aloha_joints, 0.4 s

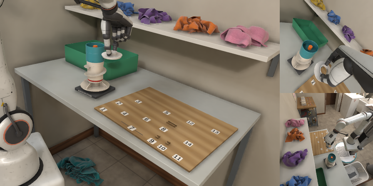R joints -20 -8 103 -4 59 -36, 531 233 264, 0 -1 -100, 81 59 0, 23, tips 21 36 176, 22 97 178, 9 64 90, -15 60 80, -31 60 72. Torso joints 373. Base. Camera 19 -666 572, 54 71 -44, 82 -57 8
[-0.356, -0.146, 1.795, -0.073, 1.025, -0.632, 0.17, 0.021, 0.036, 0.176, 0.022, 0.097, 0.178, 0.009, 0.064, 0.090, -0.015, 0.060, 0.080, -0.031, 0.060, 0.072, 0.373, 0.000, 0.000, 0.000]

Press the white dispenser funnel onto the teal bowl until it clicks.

[-0.551, -0.047, 1.590, -0.246, 1.115, -0.403, 0.06, 0.022, 0.052, 0.173, 0.024, 0.082, 0.174, 0.009, 0.064, 0.090, -0.014, 0.060, 0.080, -0.030, 0.059, 0.073, 0.373, 0.000, 0.000, 0.000]
